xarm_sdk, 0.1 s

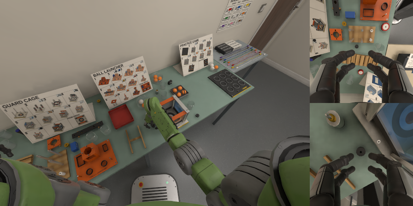R 469 -14 52, -1 -1 -100, -17 -98 1, 33, tips 19 -25 146, 18 25 147, -18 24 147, -18 -24 147. L 232 617 284, 0 -1 -100, -89 -46 0, 30, tips 18 23 146, 18 -23 147, -18 -23 147, -18 23 146. Base. Camera 105 -2 832, 58 -4 -81, -6 -100 0
right.set_servo_cartesian([469.1, -14.0, 52.2, 179.5, 0.3, -10.0])
right.set_gripper_position(224)
right.move_thumb(18.5, -24.8, 146.4)
right.move_index(18.4, 24.5, 146.8)
right.move_middle(-18.4, 24.2, 146.5)
right.move_ring(-18.4, -24.2, 146.5)
left.set_servo_cartesian([232.5, 617.3, 284.0, 179.9, -0.3, -62.7])
left.set_gripper_position(205)
left.move_thumb(18.3, 23.2, 146.2)
left.move_index(18.4, -23.3, 146.7)
left.move_middle(-18.4, -23.3, 146.6)
left.move_ring(-18.4, 23.1, 146.4)
base.move(0.0, 0.0, 0.0)

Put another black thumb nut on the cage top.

right.set_servo_cartesian([469.0, -14.0, 26.9, 179.7, 0.0, -10.1])
right.set_gripper_position(226)
right.move_index(18.4, 25.0, 146.8)
right.move_middle(-18.4, 23.8, 146.5)
right.move_ring(-18.4, -23.8, 146.5)
left.set_servo_cartesian([232.0, 617.2, 284.1, 179.9, -0.3, -62.7])
left.set_gripper_position(206)
left.move_thumb(18.3, 23.2, 146.1)
left.move_index(18.4, -23.4, 146.7)
left.move_middle(-18.4, -22.7, 146.5)
left.move_ring(-18.4, 23.2, 146.4)
base.move(0.1, -0.1, 0.0)
